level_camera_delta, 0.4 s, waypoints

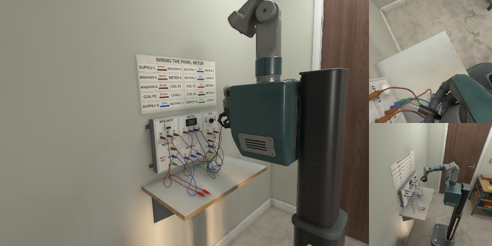R 211 203 1131, -60 69 41, 70 70 -15, 1, tips 18 35 106, 19 56 107, 7 45 63, -10 43 56, -22 42 51. Base. Camera 474, -1 15 99, 100 6 0

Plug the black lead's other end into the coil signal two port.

R471486528511458518499t501511495i502489494m500500500r500500500l501499500 B500500500
